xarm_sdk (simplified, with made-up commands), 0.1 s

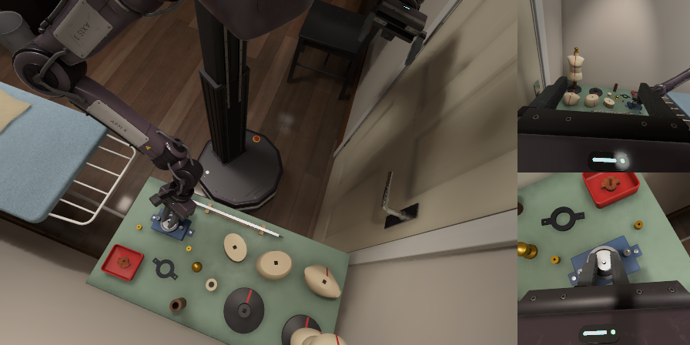R 224 -475 61, 11 -59 -80, -98 -18 0, 19. L 326 150 483, 40 -91 -7, -91 -41 10, 110. Base. Camera 500 -417 886, -26 31 -92, 63 77 8
right.set_servo_cartesian([224.1, -475.1, 61.1, 179.9, -37.1, -79.6])
right.set_gripper_position(150)
left.set_servo_cartesian([325.7, 149.7, 483.4, 126.2, -83.0, -12.3])
left.set_gripper_position(850)
base.move(0.0, 0.0, 0.0)

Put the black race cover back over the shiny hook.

right.set_servo_cartesian([224.1, -475.0, 64.8, 179.9, -37.1, -79.7])
base.move(0.0, 0.1, 0.0)
